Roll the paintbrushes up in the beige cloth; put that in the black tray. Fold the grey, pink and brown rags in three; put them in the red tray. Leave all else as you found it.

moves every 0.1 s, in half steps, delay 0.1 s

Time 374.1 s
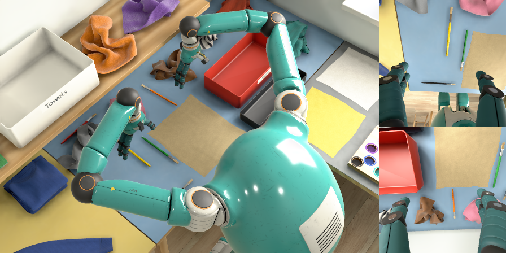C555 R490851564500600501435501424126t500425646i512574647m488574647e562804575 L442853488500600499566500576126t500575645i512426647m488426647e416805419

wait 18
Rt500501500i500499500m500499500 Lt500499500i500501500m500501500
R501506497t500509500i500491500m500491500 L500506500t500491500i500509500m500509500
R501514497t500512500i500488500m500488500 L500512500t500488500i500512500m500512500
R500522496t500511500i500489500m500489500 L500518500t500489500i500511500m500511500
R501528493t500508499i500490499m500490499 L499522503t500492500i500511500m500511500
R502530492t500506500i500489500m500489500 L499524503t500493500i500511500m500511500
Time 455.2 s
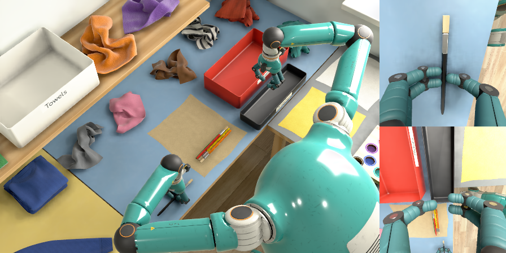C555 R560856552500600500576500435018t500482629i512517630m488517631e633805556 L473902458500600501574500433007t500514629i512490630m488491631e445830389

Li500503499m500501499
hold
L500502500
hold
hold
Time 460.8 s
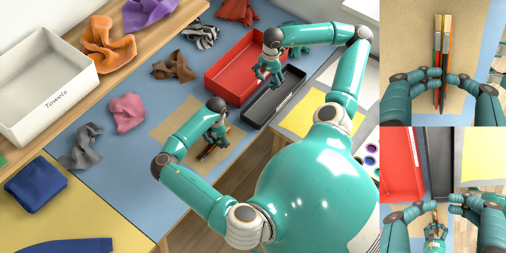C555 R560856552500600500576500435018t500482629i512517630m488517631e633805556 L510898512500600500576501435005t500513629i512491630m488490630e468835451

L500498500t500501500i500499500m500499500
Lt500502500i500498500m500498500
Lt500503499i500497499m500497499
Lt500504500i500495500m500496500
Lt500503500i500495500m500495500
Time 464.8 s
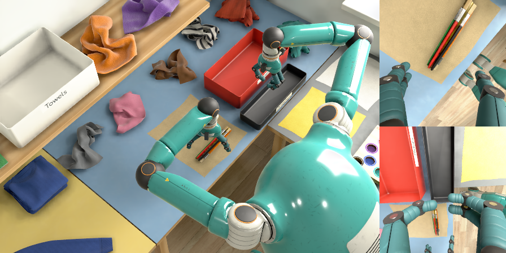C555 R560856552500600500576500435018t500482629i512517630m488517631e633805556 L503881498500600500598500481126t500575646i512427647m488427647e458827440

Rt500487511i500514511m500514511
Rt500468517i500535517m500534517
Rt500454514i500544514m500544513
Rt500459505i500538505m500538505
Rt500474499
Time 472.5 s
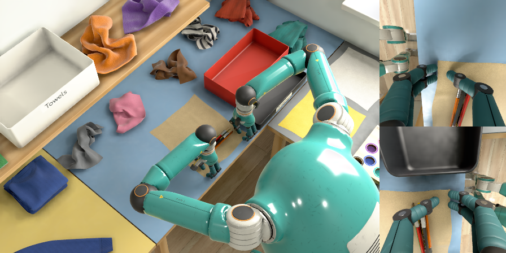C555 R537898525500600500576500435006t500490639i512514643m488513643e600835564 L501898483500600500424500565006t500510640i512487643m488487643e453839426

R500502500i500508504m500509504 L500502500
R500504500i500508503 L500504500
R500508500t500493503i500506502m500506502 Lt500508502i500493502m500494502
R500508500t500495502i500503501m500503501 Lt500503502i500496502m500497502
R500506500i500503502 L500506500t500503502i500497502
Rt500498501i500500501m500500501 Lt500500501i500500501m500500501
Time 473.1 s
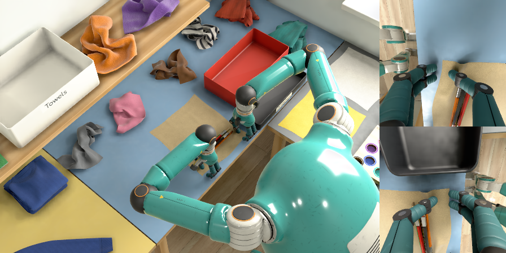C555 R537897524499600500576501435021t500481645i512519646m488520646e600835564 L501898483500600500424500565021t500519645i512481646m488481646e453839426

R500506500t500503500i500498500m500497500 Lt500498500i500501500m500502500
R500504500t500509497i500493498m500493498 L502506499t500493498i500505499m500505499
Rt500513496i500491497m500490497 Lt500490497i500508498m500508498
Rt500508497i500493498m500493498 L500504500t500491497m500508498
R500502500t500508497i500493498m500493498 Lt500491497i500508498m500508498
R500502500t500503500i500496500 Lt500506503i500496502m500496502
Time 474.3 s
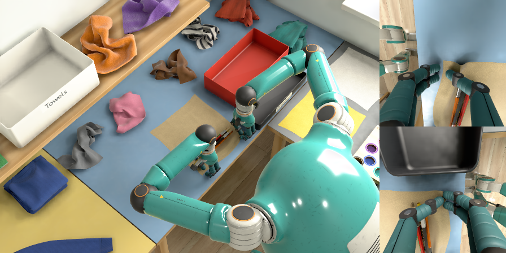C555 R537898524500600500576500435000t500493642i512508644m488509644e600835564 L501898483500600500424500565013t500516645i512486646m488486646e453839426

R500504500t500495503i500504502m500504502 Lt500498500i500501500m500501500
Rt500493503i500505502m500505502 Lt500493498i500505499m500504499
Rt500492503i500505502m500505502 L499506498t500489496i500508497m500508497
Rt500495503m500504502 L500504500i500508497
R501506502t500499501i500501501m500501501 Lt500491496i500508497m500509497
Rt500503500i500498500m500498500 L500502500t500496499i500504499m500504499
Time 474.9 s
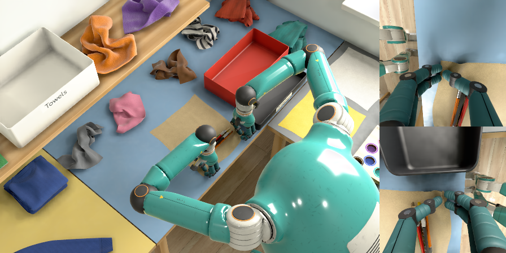C555 R537898524500600500576501435003t500491643i512511645m488511645e600835564 L501898483500600500424500565000t500506641i512493643m488493644e453840426

R501504502t500504499i500496499m500496499 L500504500t500500501i500501501m500501501
Rt500506498i500495499m500495499 L500504500t500507505i500495504m500495504
R500504500t500509496i500492497m500492497 L498506501t500504502i500497502m500497502
R500504500t500507497i500494498m500494498 Lt500497500i500502500m500502500
Rt500504499i500497499m500496499 L500508500t500506503i500495502m500495502
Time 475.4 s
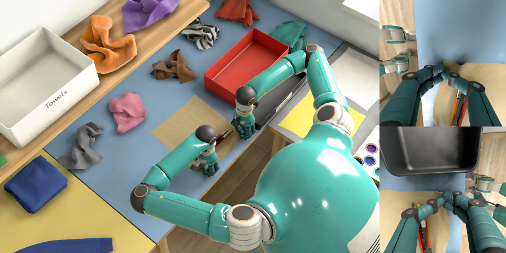C555 R537898524500600500576500435000t500497642i512505644m488507644e600835564 L501898483500600500424500565000t500506643i512494644m488494644e453840426

R500500500t500501500i500500501m500498500 L500500500t500507504i500494503m500494503
Rm500497500 Lt500509504i500493503m500493503
Rt500502499i500499500 Lt500508504i500495503
Rt500503499i500498499 Lt500507503i500496502m500496502
Rm500497499
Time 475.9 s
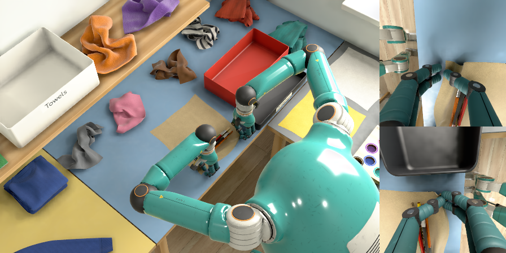C555 R537898524500600500576500435000t500496642i512505644m488506645e600835564 L501898483500600500424500565004t500510645i512490647m488489647e453839426

Rt500502499i500498500
Rt500500501i500501501m500499500
Rt500499501i500502501m500500501 Lm500499501
Rt500498501i500502501m500501501 Lm500499500
Rt500498501 Lt500504501
Rt500497502i500502501 Li500499500
Lm500501500
R498502501t500496501i500503501m500503501 Lt500512501i500490500m500493500
R498498501t500489502i500509501m500509501 L498502501t500521500i500481500m500484499
R499492503t500482502i500516501m500516501 L497496499t500522499i500480499m500482499
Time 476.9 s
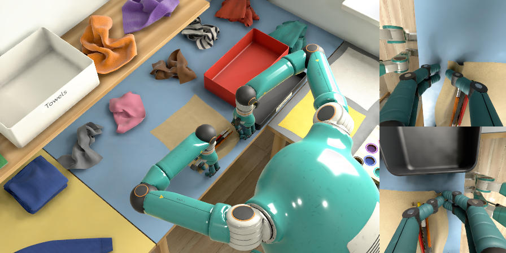C555 R537897524500600500576500435000t500492644i512509646m488509646e600835564 L501898483500600500424500565021t500520646i512481647m488483647e453839426

R501486502t500482501i500516501m500516501 L497490499t500518499i500487499m500489499
R501484502 L498484501t500503499i500499499m500498500
R499484503 L496484502t500494500i500504500
R497486506 L493486504t500491500
R494490510 L489488506
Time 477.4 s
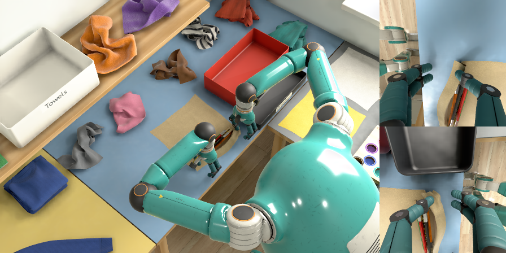C555 R537894525500600500576500435033t500474645i512525647m488525647e600833564 L500894484500600500424500565038t500529645i512473646m488474646e452837426

R492492511499500498500 L488492507499500498500i500502500m500501500
R492496511 L486496508
R491498509496500497500 L485498510499500498500
R491500509 L485500510498500496500
R492500511498500496500 L487500509496500497500
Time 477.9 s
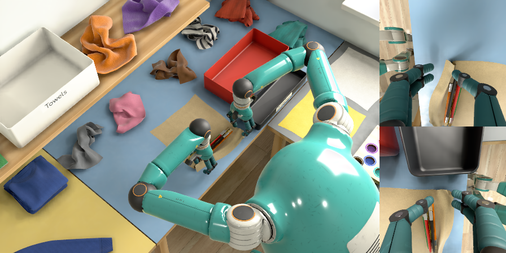C555 R535892528501600498576498435034t500474645i512525647m488525647e599832564 L496893486502600499424502565034t500527645i512475646m488475646e452836426

R495500507 L490500508
R496500505 L496500505
hold
hold
hold
R500504500500506500500 L498504501
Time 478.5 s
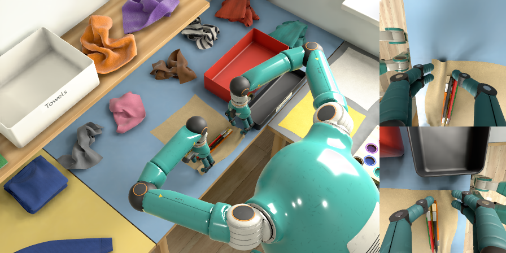C555 R534892529503600498576497435034t500474645i512525647m488525647e598832564 L495893487502600498424503565034t500527645i512475646m488475646e452836426

R499508498500510500500 L497506504
R496512497501514502500 L497510504503500501500
R495514498502516504500 L497512504504500503500
R496514497503514501500 L497512504
R499512498503510501500 L499512503
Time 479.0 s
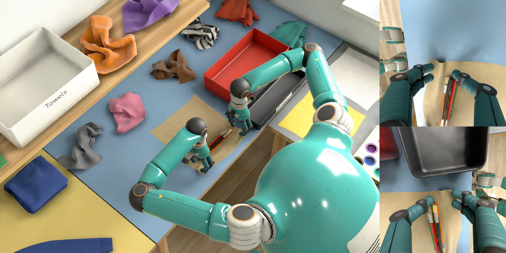C555 R533895529501600499568498427034t500474645i512525647m488525647e598834564 L494895488501600499424502565034t500527645i512475646m488475646e452837426

R497510499501506502500 L498512501
R500508500 L500508500
L500504500
hold
hold
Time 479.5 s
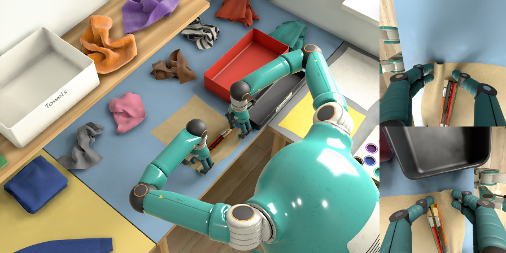C555 R533897529501600499565499424034t500474645i512525647m488525647e598835564 L494897488501600499424501565034t500527645i512475646m488475646e452838426

L500502500
R500502500 L500504500
R500506500 L500506500
R500508500 L500506500
R500508500 L500508500
hold
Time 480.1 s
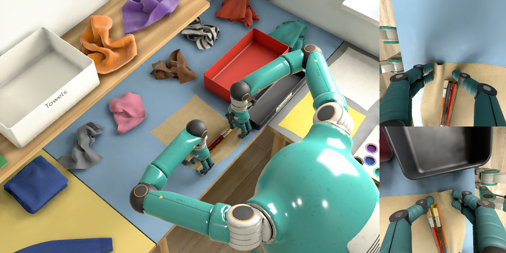C555 R533897529500600500565500424034t500474645i512525647m488525647e598835564 L494898488501600499424501565034t500527645i512475646m488475646e452839426

Rm500499499 Li500499500
Rt500503499i500496499m500496499 Lt500495499i500503499m500503499
Rt500507498i500494498m500494498 Lt500490497i500507498m500508498
Ri500493499m500494499 Lt500486496i500511498m500511498
Rt500507499i500494499m500494499 Lt500487496i500511498m500511498
Rt500507499i500495499m500495499 Lt500492498
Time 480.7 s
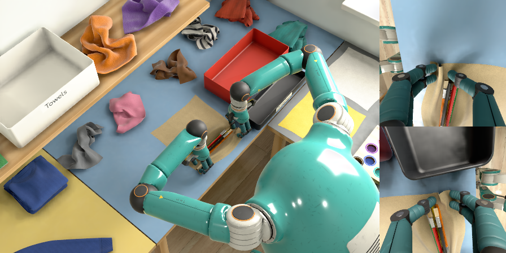C555 R533898529500600500565500424021t500480643i512519645m488518645e598836564 L494898488501600499424501565012t500514641i512484644m488484644e452839426

R502506499t500504500i500497500 L500506500t500510504i500492503m500492503
R500500500500500500500t500501500m500499500 L500500500i500488504m500488504
Rt500500501m500499501 Li500486504m500486504
Ri500499501 Lt500507502i500489503m500489503
Rt500501500m500498500 Lt500505501i500491502m500491502
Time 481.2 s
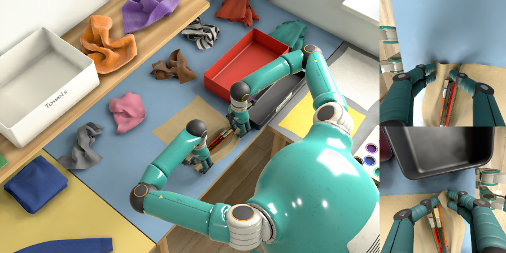C555 R533898529500600500565500424015t500484643i512516645m488515645e598836564 L494898488501600499424501565028t500523645i512477646m488477647e452839426

Rt500502500i500498500m500498500 Lt500504501
hold
Rt500500501i500499500 Lm500496501
Li500497502
Ri500500501m500501501 Lt500501501m500497501
Rt500498501 Li500498501m500498501
Lt500500501m500499501
Li500498501m500500501
R498504501i500501500 Lt500499500m500501500
R498506501 Li500499501
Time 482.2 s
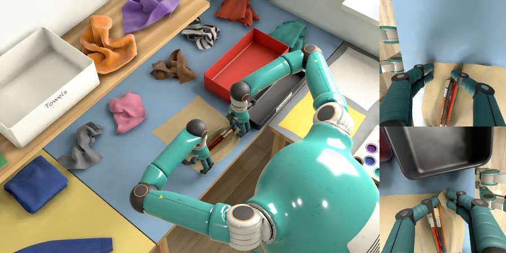C555 R533897529500600500565500424012t500485644i512515646m488514646e598836564 L494897488501600499424501565032t500525646i512476647m488475647e452839426

Rt500498502i500501501m500502501 Lt500499499i500499500m500502500
Rt500498501m500501500 Li500499500
Rt500503499i500497499m500496499 Li500499500m500502499
R500506500499500498500t500509496i500492497m500491497 Li500499500
Rt500515493i500488495m500487495 Li500499500m500502500
Rt500515493i500488495m500488495 Lm500502500
R498504501497500499500t500511495i500490496m500490496 Li500501500
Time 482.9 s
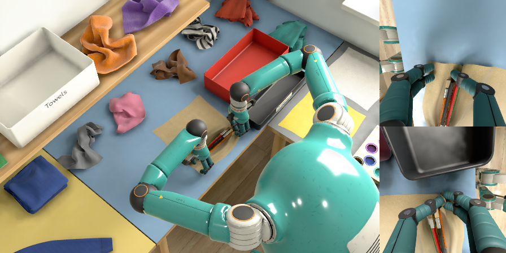C555 R533898529501600499565499424000t500494641i512507643m488506643e598836564 L494898488501600499424502565030t500524645i512476647m488477647e452839426

R498504501i500491497
R500506500
Rt500510496i500491497
R498506501499500498500t500511495m500491496
Li500501501
Ri500490496m500490496
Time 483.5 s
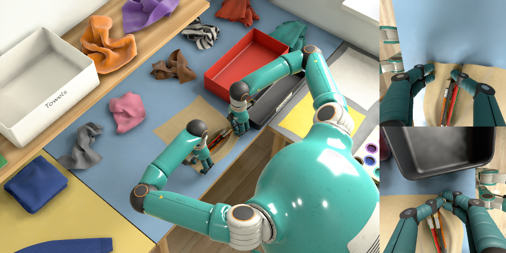C555 R533898529502600498565497424000t500495641i512507644m488506644e598836564 L494898488501600499424501565030t500524645i512476647m488477647e452839426

Li500502501
R500506500 Lt500499500
Rt500511494
Li500501500
Lm500499500
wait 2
Lt500502500m500498500
L498506501500500500500
Rm500490496 L498506501499500498500i500501500
L498506501498500496500i500501500
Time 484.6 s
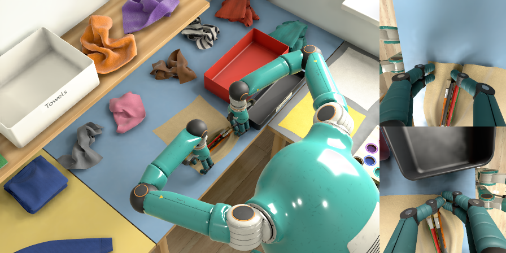C555 R533898529502600498565497424000t500495641i512506644m488506644e598836564 L494898488502600499424502565030t500524645i512477647m488477646e452839426

Lt500502501i500499500
Rt500512494 L498506501i500499500
hold
hold
Ri500490496 Lt500503501
Rm500489496 Lt500504501
hold
hold
Lt500504502
Ri500489496m500489495
Lt500505502
Rt500513494
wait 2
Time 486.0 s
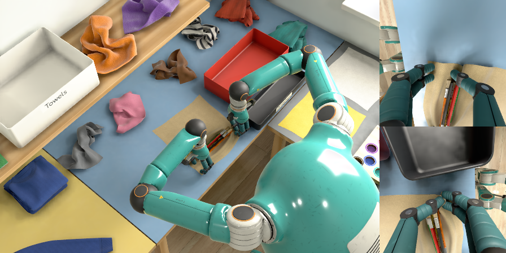C555 R533898529502600498565497424000t500495642i512506644m488506644e598836564 L494898488503600498424503565031t500524645i512477647m488476647e452839426

Ri500489495 Lt500506501
Rt500513493m500488495
hold
hold
Lt500505502
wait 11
Lt500506501
hold
hold
hold
hold
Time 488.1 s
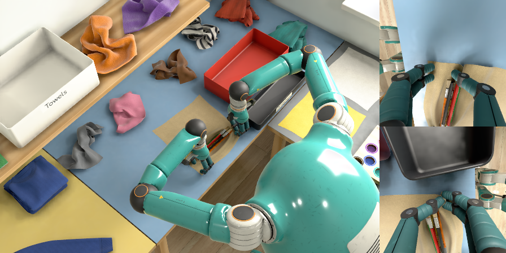C555 R533898529502600498565497424000t500495642i512506644m488505645e598836564 L494898488503600498424503565032t500525645i512477647m488476647e452839426

hold
Lt500505501
Lt500504502
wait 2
Lt500499500i500502500m500502500
Lt500493498i500506499m500505499
Lt500489497i500509498m500509498
Li500507498m500507498
Lt500492498i500506499m500506499
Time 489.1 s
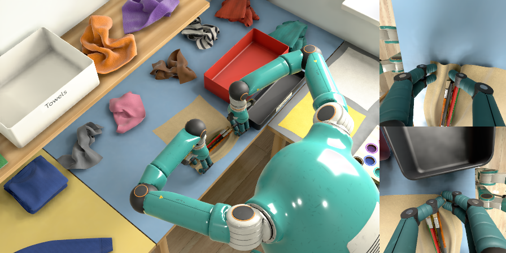C555 R533898529502600498565497424000t500495642i512506644m488505645e598836564 L494898488503600498424503565015t500516643i512484645m488483645e452839426

L500506500t500497500i500503500m500503500
Lt500500501i500501501m500501501
L498506501t500502501
Lt500503501i500499501m500499501
L498508501
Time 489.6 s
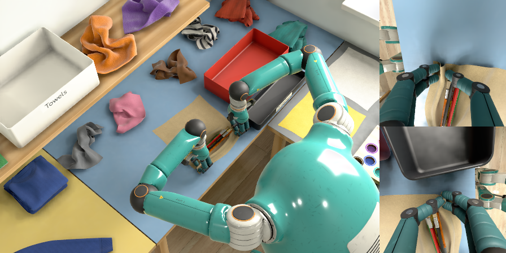C555 R533898529502600498565497424000t500495642i512506644m488505645e598836564 L494898488503600498424504565011t500514644i512485645m488485645e452839426

Lt500503502
Lt500504502i500497501m500498501
L498506501
Lt500505502m500497501
L500506500497500499500t500503501i500498501m500498501
Lt500499500i500501500m500501500
Lt500494498i500505499m500505499
Lt500488496i500510497m500510497
L500508500t500484493i500513495m500513495
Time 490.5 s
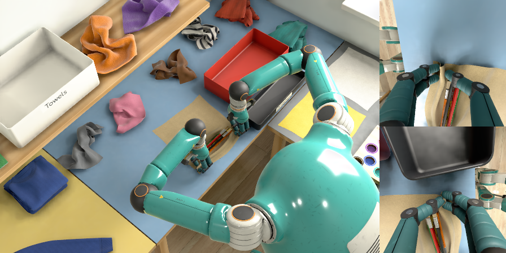C555 R533898529502600498565497424000t500495642i512506644m488505645e598836564 L494898488503600497424505565003t500509642i512489644m488489644e453839427

L498506501i500511496m500511496
Lt500490495i500509497m500509497
L498506501499500498500t500490496m500507498
Lt500489495i500509497m500508497
Li500510497m500509497
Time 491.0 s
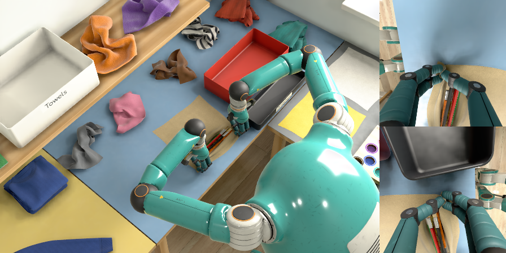C555 R533898529502600498565497424000t500495642i512506644m488505645e598836564 L494899488504600497424506565000t500505641i512492643m488493643e453839427

Lt500488494
hold
Li500511496m500510496
hold
hold
L498506501
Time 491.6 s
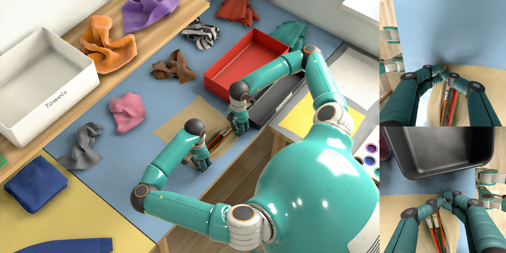C555 R533898529502600498565497424000t500495642i512506644m488505645e598836564 L494898488504600496424506565000t500505642i512493644m488493644e453839427

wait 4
R498504501 L498504501
R499502503499500498500 L498500501
R499496503499498498500 L498496501
R498492501 L498492501t500487493m500510496
R498488501499496498500 L497488499
